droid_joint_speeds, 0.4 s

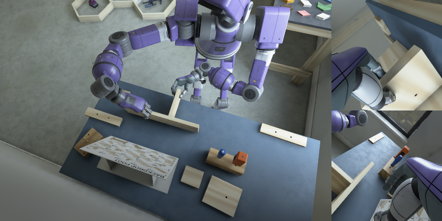R joints 119 69 -74 78 123 -94 -68, 484 -352 327, 2 1 -100, 12 99 1, 44, tips 15 17 125, 22 76 125, 4 76 125, -12 77 122. L joints 65 4 -116 112 -52 -72 -7, 280 -210 113, 98 -21 -3, 22 97 12, 12, tips 15 -33 124, 18 -62 125, 3 -60 124, -12 -58 122. Torso joints 419. Base. Camera 854 -122 1194, -40 -12 -91, -13 99 -8

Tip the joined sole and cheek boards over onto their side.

[0.00, 0.00, 0.00, 0.00, 0.00, 0.00, 0.00, 0.54, 0.000, 0.000, 0.000, 0.000, 0.000, 0.000, 0.000, 0.000, 0.000, 0.000, 0.000, 0.000, -0.19, 0.05, 0.01, -0.13, -0.25, 0.09, 0.03, 1.00, -0.004, 0.001, 0.000, 0.000, 0.000, 0.000, 0.000, 0.000, 0.000, -0.001, -0.003, 0.001, -0.002, 0.000, 0.000, 0.000]
